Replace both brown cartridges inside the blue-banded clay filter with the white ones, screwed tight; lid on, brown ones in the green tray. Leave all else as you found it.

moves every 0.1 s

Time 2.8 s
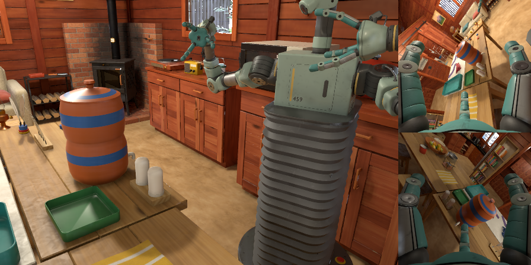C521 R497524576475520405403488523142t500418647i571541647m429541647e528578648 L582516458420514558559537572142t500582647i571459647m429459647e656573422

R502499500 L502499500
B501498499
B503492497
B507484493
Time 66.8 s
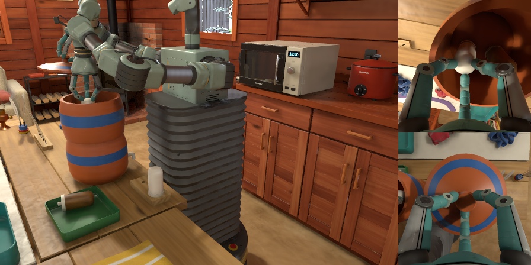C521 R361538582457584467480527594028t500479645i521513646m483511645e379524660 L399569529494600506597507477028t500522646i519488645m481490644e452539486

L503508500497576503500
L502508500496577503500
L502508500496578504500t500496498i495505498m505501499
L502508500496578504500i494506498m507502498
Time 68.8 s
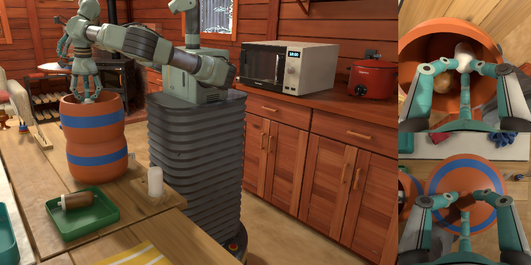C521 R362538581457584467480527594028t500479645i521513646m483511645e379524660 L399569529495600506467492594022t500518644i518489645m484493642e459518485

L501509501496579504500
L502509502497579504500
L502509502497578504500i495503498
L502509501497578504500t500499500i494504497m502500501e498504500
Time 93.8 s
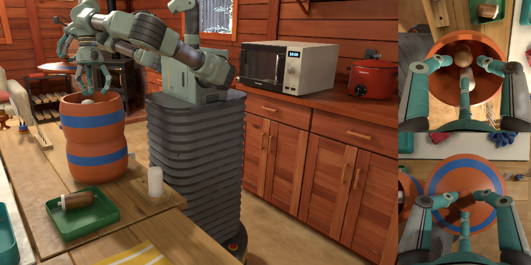C521 R361538581457584467481527594028t500479645i520513646m483511645e379524660 L411560513506599484448489415050t500533646i529483646m470484647e466509483

hold
hold
L502509501500499500500
L503520502500497500500
L503529502
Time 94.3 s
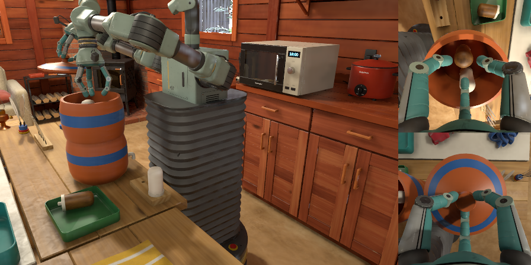C521 R361538581457584467481527594028t500479645i520513646m483511645e379524660 L411561513506599484449489415050t500533646i529483646m470484647e466511483

L503531501
L502528500
L502523500
L502514500
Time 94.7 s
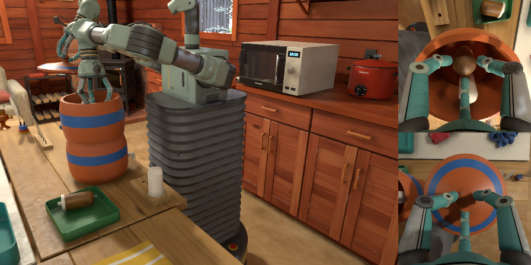C521 R361538581457584467481527594028t500479645i520513646m483511645e379524660 L411571513506599484451489414050t500533646i529483646m470484647e464517480

hold
hold
hold
hold
Lt500496501i497502501m505502500
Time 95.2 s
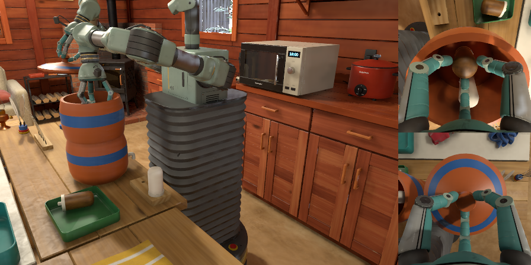C521 R361538581457584467480527594028t500479645i520513646m483511645e379524660 L411573513506599484451489414050t500533646i528483646m470484647e464519480

hold
Lt500495500i496502500m505502500
Lt500500499i495503500m501500500
Lt500492498i491505497m509505497
Lt500479491i476514487m525515487
Ri458479466 Lt500467484i463521475m538522474
Lt500465480i461523470m541524469
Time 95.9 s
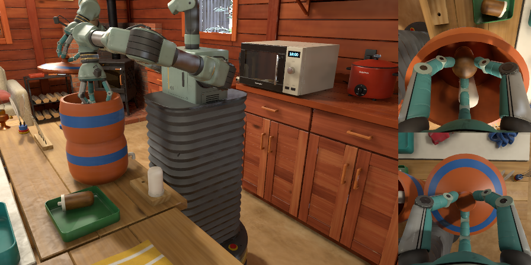C521 R361538581457584467480527594028t500479645i521513646m483511645e379524660 L411573513506599484451489414040t500527646i523486646m475485646e464519480

L502500500500498500500t500466481
L502502500500494500500i462523471
Rm541481463 L502503500500484500500t500467482
L502503500500470500500
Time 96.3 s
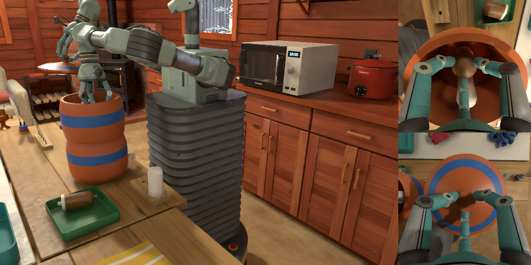C521 R361538581457584467480527594028t500479645i521513646m483511645e379524660 L411573513507598484455489411039t500527646i524487646m476484646e464519480

L502503499500457500500
L502503499500450500500i459519471m536527471
L503502499501455500500
L503502499501470500500i457518471m534528472
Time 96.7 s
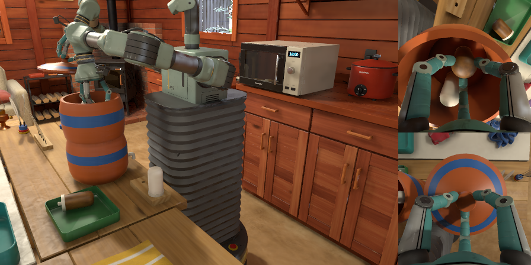C521 R361538581457584467481527594028t500479645i521513646m483511645e379524660 L411573513513598489504488401039t500527646i525488646m478484646e462521481

hold
hold
Li460520471m537527471
hold
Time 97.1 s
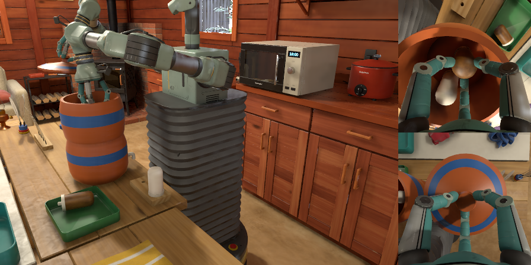C521 R362538581457584467480527594028t500479645i521513646m483511645e379524660 L411573513514599491512489401039t500527646i523486646m476486646e462522480

hold
Lt500482493i478512489m522515489
Lt500499500i500500501m501500500
Lt500501500i501499500m499499500
Lt500502500i502499500m498499500
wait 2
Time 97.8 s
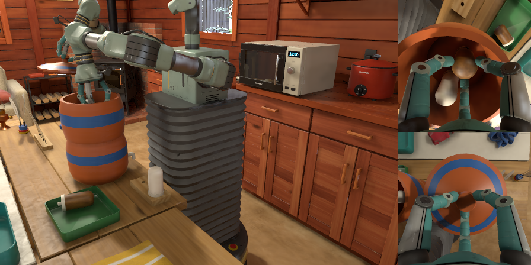C521 R361538581457584467481527594028t500479645i521513646m483511645e379524660 L411574513515599491512489401046t500531646i526485646m473484647e462523480

L503493500501502503500
L503478500503505508500
L503471500505519509500e513492491
L502475500506540506500
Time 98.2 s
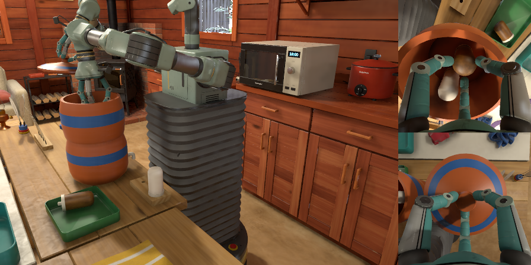C521 R361538581457584467481527594028t500479645i521513646m483511645e379524660 L411570513509599493507492401046t500531646i527485646m473484647e464521479

L502487500505559501500t500501500i501499500
L501495500504571497500
L501498500504575496500m499500500
L502499500504577495500t500501500
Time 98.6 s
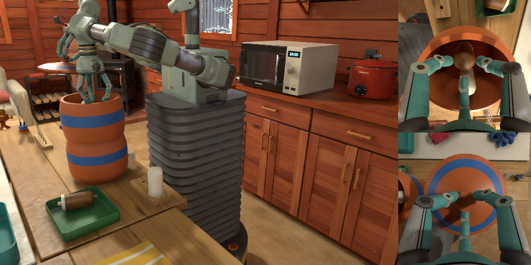C521 R361538581457584467480527594028t500479645i521513646m483511645e379524660 L411567513505600494443497418047t500531646i527484646m472484647e467517478

L502498500504578495500
L503499500504578495500
L502498500504578495500
L502499500504578495500i501500500e500495503
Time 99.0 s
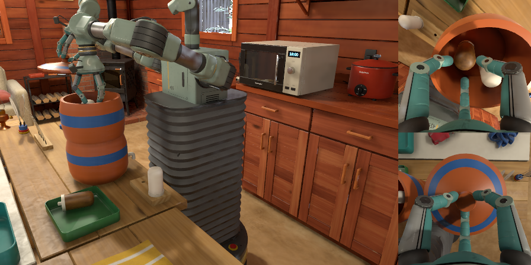C521 R361538581457584467481527594028t500479645i521513646m483511645e379524660 L411567513505600494401504487048t500532646i527484646m472484647e468513479

L502498500504578496500
L502499500504578496500
L502499500504578496500
L502499500504578495500
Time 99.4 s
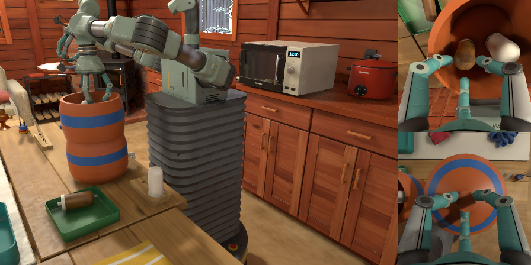C521 R361538581457584467480527594028t500479645i521513646m483511645e379524660 L411567513505600494418507557049t500532646i528484646m472484647e469511480

L502498500504578495500
L502498500504578495500
L502499500504578496500
L502499499504578496500
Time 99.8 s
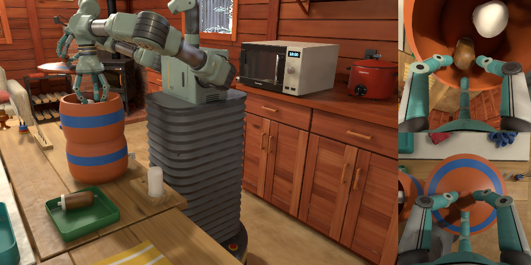C521 R361538581457584467480527594028t500479645i521513646m483511645e379524660 L411567513505600494498506600049t500532646i528484646m472484647e469508481

L502499500504578496500
L502499500504578496500
L502499500503577495500
L502498500503576495500
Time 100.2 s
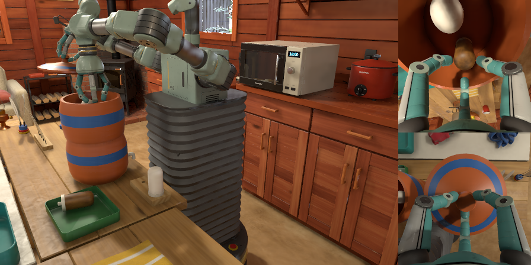C521 R361538581457584467481527594028t500479645i521513646m483511645e379524660 L411567513505600494573501568049t500532646i528484646m472484647e470507482

L502498500503563496500
L502499500502541498500
L502499500
hold
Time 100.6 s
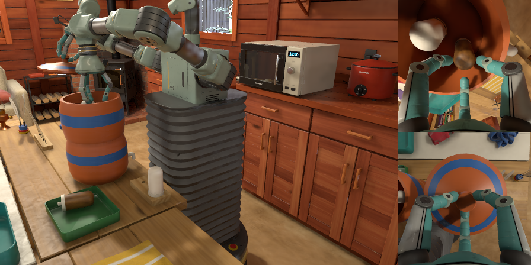C521 R361538581457584467481527594028t500479645i521513646m483511645e379524660 L411567513505600494598497520049t500532646i528484646m472484647e470505482

L502499500500502500500
L502499500
hold
hold
L502503500t500492500i493504500m507504500
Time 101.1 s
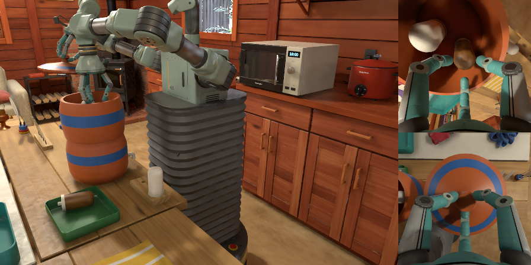C521 R361538581457584467480527594028t500479645i521513646m483511645e379524660 L411567513505600494598497518049t500532646i528484646m472484647e470505483

L502508500t500497499i496502499m504502499
L502512500t500486495i482510493m518510492
L502514499t500496500i497502500m504502500
L502512499500497500500t500499502i500500502
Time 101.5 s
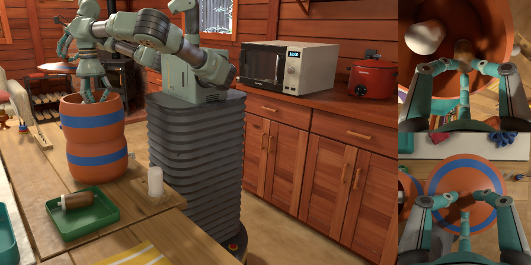C521 R361538581457584467481527594028t500479645i521513646m483511645e379524660 L411570513505600494598496518023t500521644i516490643m484491643e470507482

L502509500500491501500t500501503i502499504m497498504
Ri459479467 L502508500499472501500t500493497i493504498m508505497e495512497
L502509499498451502500t500479490i479512489m523513487
L503509498498434503500t500485493i483508492m520512490
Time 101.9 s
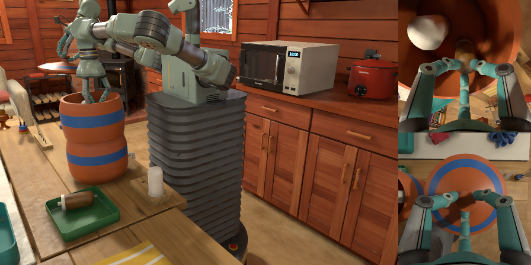C521 R362538582457584467480527594028t500479645i521513646m483511645e379524660 L410570513504600494592499539020t500518644i514494643m483489645e469508481

L503509499497426504500t500490496i488505494m516510492
L502509500497424504500t500498499i502498502m507507497
L500508500497423505500t500501502i509495506m499503502
L499507499497422505500t500501502i506495505m498502502
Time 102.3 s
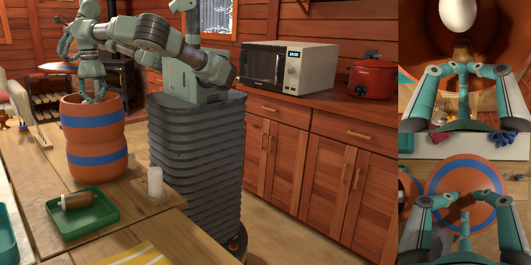C521 R362538582457584467480527594028t500479645i521513646m483511645e379524660 L411570514505600494536504593003t500512641i506498640m493493640e469510480

L500507498496422505500t500503503i505496504m497501503
L501508498496422505500t500505503i506496504m495499503e495515495
L501508497496422504500t500506504i508495505m494498504
L501508498496422504500t500507504i508495505m492497504
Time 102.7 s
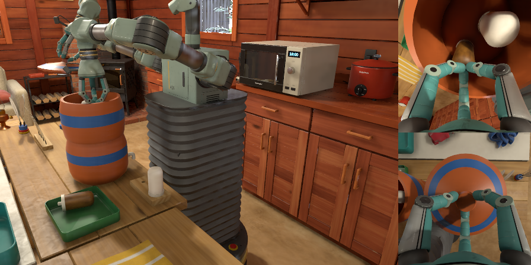C521 R361538582457584467481527594028t500479645i521513646m483511645e379524660 L411570514504600494465507594003t500512641i507497640m493494641e468513479

L502508498496422504500t500507504i509494505m491497505
L502508498496422504500t500507504
L503508498496422504500t500507503i509494505
L503508498496422504500t500506503m490498505
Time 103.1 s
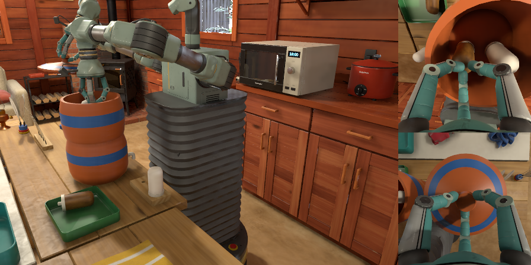C521 R361538582457584467481527594028t500479645i521513646m483511645e379524660 L411570514504600494404505528008t500516644i509497641m493492641e468515479

L503508498497422504500i508493505e493519496
L502508499497422504500m489498506e493521496
L502508499497422504500e493521496
L502508499496422504500e493520497
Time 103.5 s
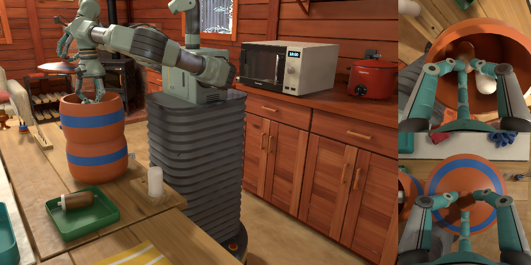C521 R362538581457584467480527594028t500479645i521513646m483511645e379524660 L411570513504600494415500448013t500520646i511498641m493491640e467519477

L502508500496422504500
L502508500496422504500
L502508500496422504500
L502508500497422504500m489498506
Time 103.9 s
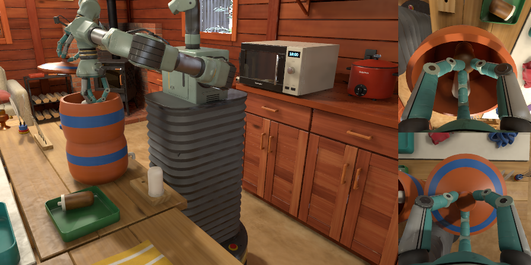C521 R362538581457584467480527594028t500479645i521513646m483511645e379524660 L411570513504600494481495402012t500520646i511499641m493492640e465523477

L502508500497422504500
L502508500497422504500t500499500i505492505m491499506
L502508499496422504500
L502508499496422504500e491526500
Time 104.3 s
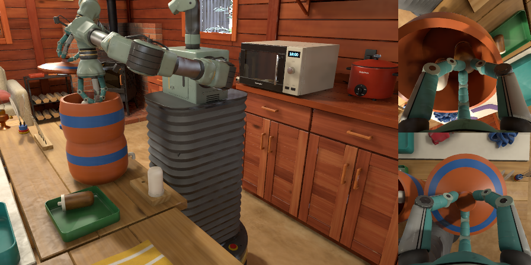C521 R362538582457584467480527594028t500479645i521513646m483511645e379524660 L411570513504600494560493420012t500520646i511499641m493493641e464527476

L502508499496422504500
L502508499496422504500
L502508499497426504500
L502509499498445503500
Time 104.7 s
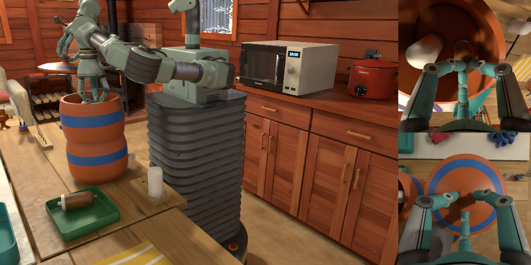C521 R362538582457584467481527594028t500479645i521513646m483511645e379524660 L411570513504600494599495489011t500520646i510499641m493492641e462533476

Lt500501500i508491505m489498505
L502509500
L502509500500495499500
hold
